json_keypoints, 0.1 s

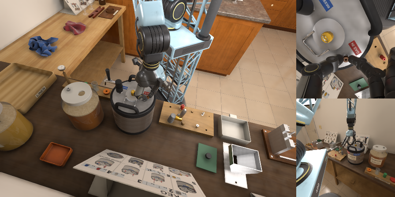R 432 421 231, 0 0 -100, -99 -17 0, 9, tips 0 -17 176, 30 110 169, 0 16 178, -30 110 169. Base. Camera 665 782 763, -34 -51 -79, -88 47 7
{"arm": {"points": [432.1, 421.2, 350.9, 446.1, 423.6, 230.8, 417.4, 418.6, 230.9], "thumb": [0.0, -16.7, 175.8], "index": [30.3, 109.9, 169.0], "middle": [0.0, 15.7, 177.7], "ring": [-30.3, 109.8, 169.1]}, "base": [0.0, 0.0, 0.000]}

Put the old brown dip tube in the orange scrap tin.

{"arm": {"points": [432.8, 420.7, 355.7, 442.3, 422.3, 235.7, 422.6, 418.8, 235.7], "thumb": [0.0, -9.1, 172.9], "index": [30.3, 107.5, 169.8], "middle": [0.0, 4.6, 173.9], "ring": [-30.3, 107.5, 169.9]}, "base": [0.2, 0.1, 0.000]}
